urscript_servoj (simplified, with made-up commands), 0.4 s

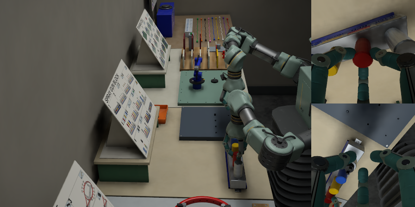R joints 115 31 -93 117 -101 108 56, 392 -103 157, 0 0 -100, -100 9 0, 26, tips 0 -21 146, 19 11 146, -18 10 146. L joints 92 39 -78 119 -126 126 133, 417 159 88, 0 0 -100, -10 99 0, 26, tips 0 20 147, 18 -12 146, -19 -10 146. Torso joints 298. Base. Camera 693 1539 1037, 2 -89 -46, -100 0 -5
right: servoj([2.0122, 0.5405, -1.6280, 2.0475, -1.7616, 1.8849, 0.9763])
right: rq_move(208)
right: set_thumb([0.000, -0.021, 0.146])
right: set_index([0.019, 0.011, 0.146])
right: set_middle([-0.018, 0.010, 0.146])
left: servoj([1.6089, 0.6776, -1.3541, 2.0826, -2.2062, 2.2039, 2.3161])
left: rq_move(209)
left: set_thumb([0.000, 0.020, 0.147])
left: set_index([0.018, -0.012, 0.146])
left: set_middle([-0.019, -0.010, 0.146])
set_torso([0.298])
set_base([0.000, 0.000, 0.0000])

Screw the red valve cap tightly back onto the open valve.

right: rq_move(207)
right: set_middle([-0.018, 0.011, 0.146])
left: servoj([1.7130, 0.6889, -1.4902, 2.0851, -2.0836, 2.0467, 1.4281])
left: rq_move(236)
left: set_thumb([0.000, 0.002, 0.138])
left: set_index([-0.004, 0.002, 0.133])
left: set_middle([0.003, 0.002, 0.134])
set_base([0.000, 0.000, -0.0003])
